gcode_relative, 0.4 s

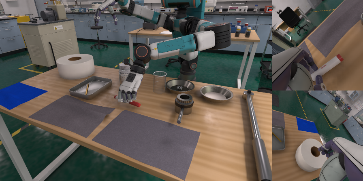R 617 19 299, 0 0 -100, 100 0 0, 93, tips 15 -10 122, 21 103 119, 4 105 123, -13 105 119, -28 101 98. L 630 477 18, -1 -1 -100, -79 -61 1, 0, tips 18 -33 104, 19 -60 104, 7 -32 74, -8 -29 67, -17 -31 59. Camera 785 1100 419, -26 -84 -47, -95 31 -3

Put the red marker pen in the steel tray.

T1 G91 G1 X0.4 Y-1.7 Z0.0 A0.0 B0.0 C-0.1 S93.1
T2 G91 G1 X33.3 Y-49.1 Z40.3 A-0.6 B1.2 C-11.7 S0.0
T2 M100 (index) 0.2 1.4 0.4
T2 M100 (middle) 0.1 -0.2 -1.4
T2 M100 (ring) 0.2 0.1 -1.2
